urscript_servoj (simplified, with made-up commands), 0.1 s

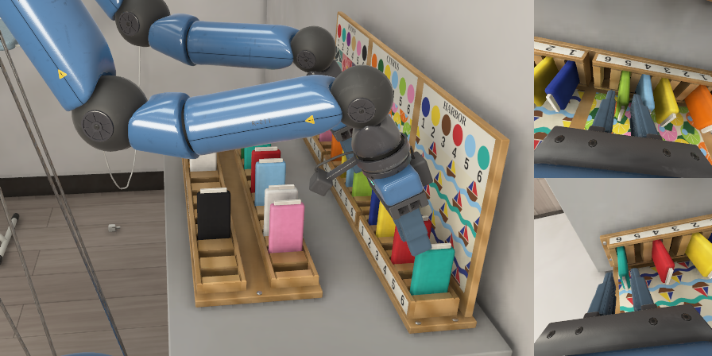R joints 18 23 82 8 -81 -18, 641 -370 972, 42 0 -91, 0 100 0, 27. L joints -31 35 59 -13 -72 32, 653 -73 951, 42 0 -91, 1 100 0, 27. Torso joints 782. Base. Camera 314 -1052 1412, 16 88 -44, 99 -16 3
right: servoj([0.3196, 0.3998, 1.4368, 0.1346, -1.4214, -0.3119])
right: rq_move(183)
left: servoj([-0.5411, 0.6123, 1.0216, -0.2268, -1.2605, 0.5627])
left: rq_move(183)
set_torso([0.782])
set_base([0.000, 0.000, 0.0000])

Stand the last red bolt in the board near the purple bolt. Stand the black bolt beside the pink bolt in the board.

right: servoj([0.3306, 0.3171, 1.6515, 0.1373, -1.5550, -0.3045])
right: rq_move(167)
left: servoj([-0.5632, 0.5459, 1.1967, -0.2282, -1.3731, 0.5599])
left: rq_move(167)
set_base([0.000, 0.000, 0.0001])
